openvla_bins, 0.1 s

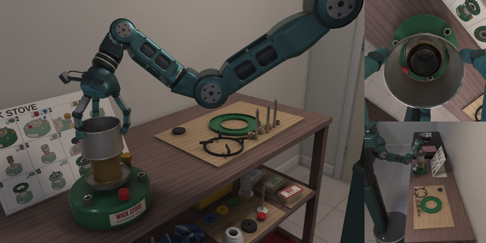R -215 12 804, -10 91 40, 57 -27 77, 109, tips 0 -65 153, 54 31 153, -53 30 153. Base. Camera 557, -6 -92 -39

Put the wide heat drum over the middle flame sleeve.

129 141 133 128 128 128 162 128 128 128 128 128 128 128 128 128 128 128 128
